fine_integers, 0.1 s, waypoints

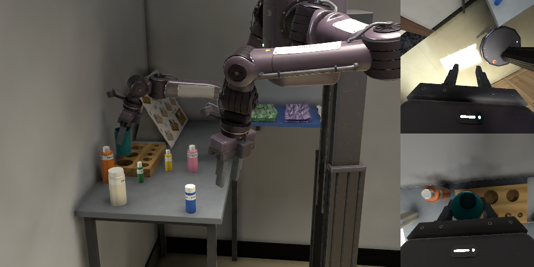R 614 -260 136, 33 -8 -94, -23 -97 1, 60. L 306 360 233, 11 -13 -98, -76 -65 0, 41. Base. Camera 440 1358 688, -7 -94 -32, -100 8 -2
61372,-26020,13576,30299,-3476,5356,5956,30649,35977,23267,27773,-12861,2440,4094,0,0,0

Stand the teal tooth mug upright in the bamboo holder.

61527,-26176,13095,30333,-3489,5343,5465,30606,36036,23259,27861,-12631,2444,4094,-12,-12,6
